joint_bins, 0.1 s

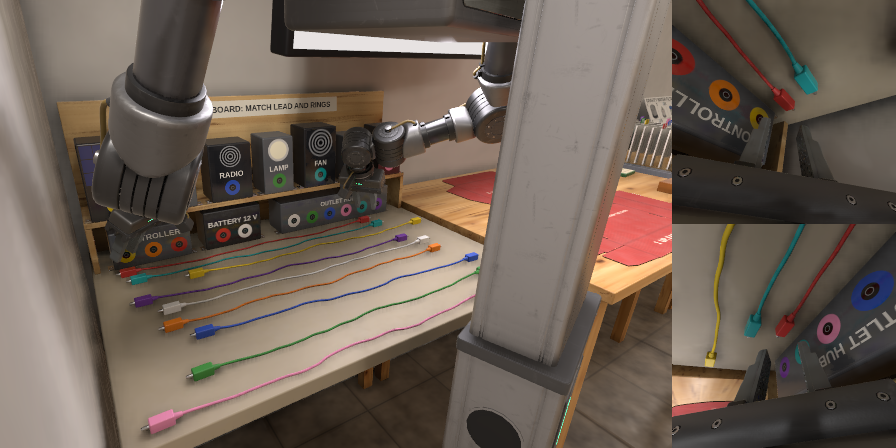R joints 5 35 -40 96 10 -88 101, 412 -408 60, 18 -50 -85, 94 33 0, 34. L joints 26 4 -44 62 18 -63 48, 618 161 61, 49 20 -85, -38 92 0, 33. Torso joints 917. Base. Camera -186 495 437, 57 -73 -38, -79 -62 2

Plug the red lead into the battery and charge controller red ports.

130 125 126 119 129 132 130 79 132 122 127 113 135 131 134 76 128 128 128 128
